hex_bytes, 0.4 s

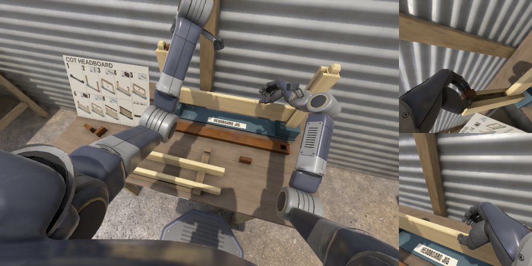R 264 476 498, -56 77 31, 23 -22 95, 31, tips 15 24 124, 21 70 125, 4 70 125, -12 70 122, -27 72 109. L -84 324 585, -56 81 18, -27 3 -96, 12, tips 15 -32 124, 23 -59 125, 6 -59 125, -10 -42 56, -22 -42 51. Base. Camera 1379, 0 84 55, 100 0 0

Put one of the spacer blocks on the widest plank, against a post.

800800800800800800ADA800800800800800800800800800800800800800800800A36818B45800800800FE8800800800800800800800800800800800800800800800800800800
